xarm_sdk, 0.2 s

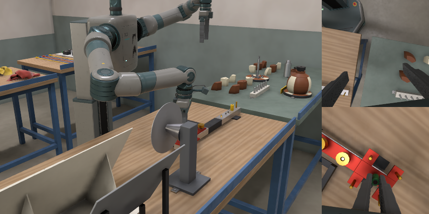R 514 -350 68, 0 0 -100, 11 -99 0, 17. L 447 376 370, 0 0 -100, 0 100 0, 128. Base. Camera 830 -1605 648, -30 89 -33, 95 31 -1
right.set_servo_cartesian([513.7, -350.4, 68.1, 179.9, 0.2, 6.4])
right.set_gripper_position(111)
left.set_servo_cartesian([446.9, 375.6, 370.3, 180.0, -0.1, -180.0])
left.set_gripper_position(850)
base.move(0.0, 0.0, 0.0)

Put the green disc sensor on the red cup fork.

right.set_servo_cartesian([513.9, -349.9, 69.2, 179.9, 0.3, 6.4])
right.set_gripper_position(227)
left.set_servo_cartesian([446.9, 376.0, 370.1, 180.0, -0.1, -180.0])
base.move(0.0, -0.2, 0.0)
